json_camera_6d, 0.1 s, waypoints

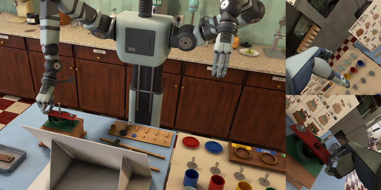R -409 74 1084, -5 86 51, -26 48 -84, 9, tips 15 24 91, 15 53 92, 5 38 52, -8 36 46. L 242 -89 832, -6 86 51, 25 -48 84, 81, tips 13 10 103, 18 -89 104, 3 -89 105, -11 -90 102. Base. Camera 776, 6 -86 -51
{"right": {"position": [-0.409, 0.074, 1.084], "rotation": [0.965, 0.174, -0.195, -0.256, 0.482, -0.838], "gripper": 0.009, "thumb": [0.015, 0.024, 0.091], "index": [0.015, 0.053, 0.092], "middle": [0.005, 0.038, 0.052], "ring": [-0.008, 0.036, 0.046]}, "left": {"position": [0.242, -0.089, 0.832], "rotation": [-0.966, -0.174, 0.189, 0.251, -0.479, 0.841], "gripper": 0.081, "thumb": [0.013, 0.010, 0.103], "index": [0.018, -0.089, 0.104], "middle": [0.003, -0.089, 0.105], "ring": [-0.011, -0.090, 0.102]}, "base": [0.000, 0.000, 0.000]}

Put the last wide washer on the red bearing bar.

{"right": {"position": [-0.410, 0.074, 1.085], "rotation": [0.966, 0.173, -0.190, -0.252, 0.484, -0.838], "gripper": 0.000, "thumb": [0.015, 0.026, 0.090], "index": [0.016, 0.050, 0.090], "middle": [0.005, 0.038, 0.053], "ring": [-0.008, 0.036, 0.047]}, "left": {"position": [0.242, -0.088, 0.832], "rotation": [-0.966, -0.174, 0.189, 0.251, -0.478, 0.842], "gripper": 0.081, "thumb": [0.013, 0.010, 0.103], "index": [0.018, -0.089, 0.104], "middle": [0.003, -0.089, 0.105], "ring": [-0.011, -0.090, 0.102]}, "base": [-0.001, -0.001, 0.000]}
